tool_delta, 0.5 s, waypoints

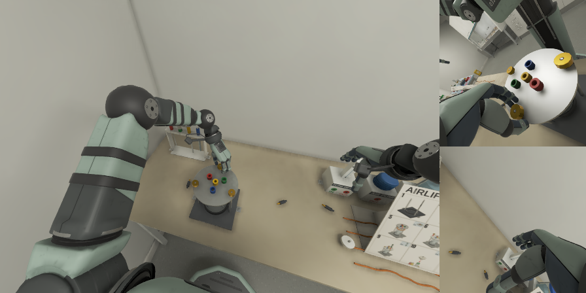R 348 357 237, 0 100 1, 27 -1 96, 81, tips 13 -10 103, 18 89 104, 3 90 105, -11 90 102. L 1 524 377, 0 100 0, -65 0 76, 34, tips 13 -16 105, 20 -63 105, 5 -63 105, -8 -34 56. Base. Camera 717, 0 73 68, 100 0 0

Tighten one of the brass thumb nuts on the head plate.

R500500500500500500500 L500500500500500438501t500500500i500500500m500500500r500500500 B500500500
